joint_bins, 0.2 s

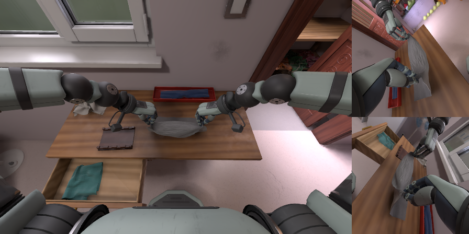R joints 138 45 43 126 26 -16 -75, 411 -107 963, -1 0 -100, 35 94 -1, 0, tips 13 39 103, 21 46 106, 4 47 106, -11 40 102. L joints 143 40 35 126 17 -15 -74, 414 103 963, 0 1 -100, -34 94 1, 0, tips 13 -34 106, 18 -45 106, 5 -46 107, -11 -38 102. Torso joints 691. Base. Head 0 55. Camera 126 0 1413, 57 0 -82, 0 -100 0

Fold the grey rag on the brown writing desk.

127 133 125 143 127 142 128 0 128 128 128 128 128 128 128 128 128 128 128 128 124 135 129 142 132 142 126 0 128 128 128 128 128 128 128 128 128 128 128 128 128 128 128 128 128 128
